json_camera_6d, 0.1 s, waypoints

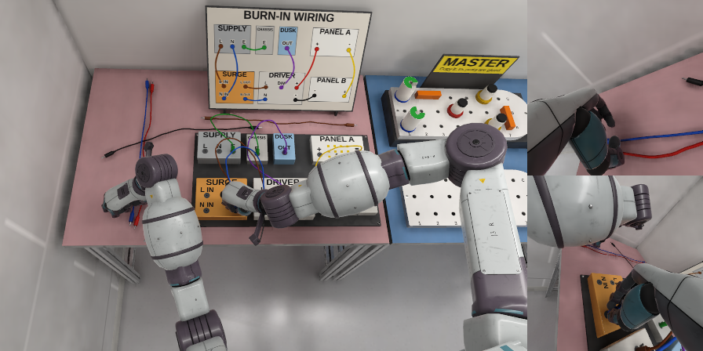R -79 94 1192, -8 33 94, -79 -60 15, 0, tips 22 48 153, 33 66 154, 9 68 155. L -411 98 1224, -8 42 90, 92 -31 23, 10, tips 24 -37 133, 26 -80 135, 9 -54 93. Base. Camera 1201, 7 -41 -91
{"right": {"position": [-0.079, 0.094, 1.192], "rotation": [-0.614, 0.727, -0.307, -0.786, -0.601, 0.146], "gripper": 0.000, "thumb": [0.022, 0.048, 0.153], "index": [0.033, 0.066, 0.154], "middle": [0.009, 0.068, 0.155]}, "left": {"position": [-0.411, 0.098, 1.224], "rotation": [-0.376, -0.852, 0.366, 0.923, -0.311, 0.225], "gripper": 0.010, "thumb": [0.024, -0.037, 0.133], "index": [0.026, -0.080, 0.135], "middle": [0.009, -0.054, 0.093]}, "base": [0.000, 0.000, 0.000]}

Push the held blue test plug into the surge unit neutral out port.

{"right": {"position": [-0.079, 0.097, 1.197], "rotation": [-0.614, 0.727, -0.307, -0.786, -0.601, 0.147], "gripper": 0.000, "thumb": [0.023, 0.061, 0.149], "index": [0.032, 0.060, 0.152], "middle": [0.008, 0.061, 0.152]}, "left": {"position": [-0.415, 0.100, 1.224], "rotation": [-0.361, -0.857, 0.368, 0.929, -0.297, 0.220], "gripper": 0.005, "thumb": [0.024, -0.041, 0.133], "index": [0.026, -0.075, 0.135], "middle": [0.008, -0.054, 0.093]}, "base": [0.000, 0.000, 0.000]}
